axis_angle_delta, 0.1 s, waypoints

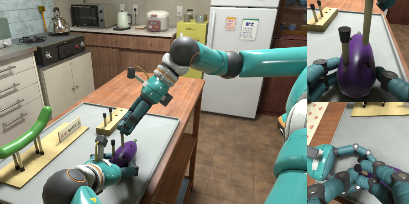R 457 295 135, 28 60 -75, 63 -70 -33, 0, tips 0 -8 145, 12 11 148, -12 3 144. L 462 317 37, 37 -81 -45, -91 -42 1, 45, tips 0 31 145, 12 -32 146, -12 -31 146. Base. Camera 72 643 450, 59 -69 -43, -76 -65 1

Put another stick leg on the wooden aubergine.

right position: -1.1 1.0 -1.0; rotation: 0.89 0.02 0.45 0.2; thumb: 0.0 0.6 -0.3; index: 0.0 -1.1 -0.4; middle: 0.0 -0.1 0.0
left position: 0.0 0.0 0.0; rotation: 0.28 -0.71 0.65 0.2; gripper: 3.1; thumb: 0.0 -3.3 -1.2; index: 0.0 2.8 -0.9; middle: 0.0 2.8 -1.0
base: 0.0 0.0 0.0
